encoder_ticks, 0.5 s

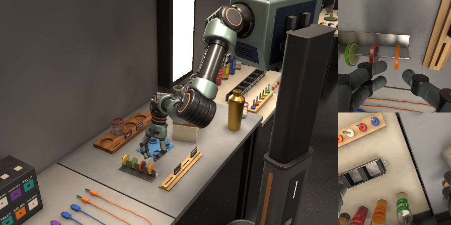R joints 23 16 93 16 -115 -89, 518 -327 244, 0 0 -100, 0 100 0, 126, tips 0 -75 146, 12 74 147, -12 74 147. L joints -39 44 118 20 -80 45, 227 440 102, -3 27 -96, -93 -37 -7, 20, tips 0 19 145, 12 -18 147, -12 -18 147. Torso joints 943. Base. Camera -772 1127 970, 69 -54 -48, -61 -79 0
2309,2225,3101,2230,737,1033,126,0,-75,146,12,74,147,-12,74,147,1609,2548,3386,2280,1132,2564,20,0,19,145,12,-18,147,-12,-18,147,943,0,0,2048

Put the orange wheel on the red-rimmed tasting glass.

2308,2225,3101,2230,737,1033,126,0,-75,146,12,74,147,-12,74,147,1631,2490,3331,2243,1156,2514,20,0,19,146,12,-18,146,-12,-19,146,943,0,0,2048
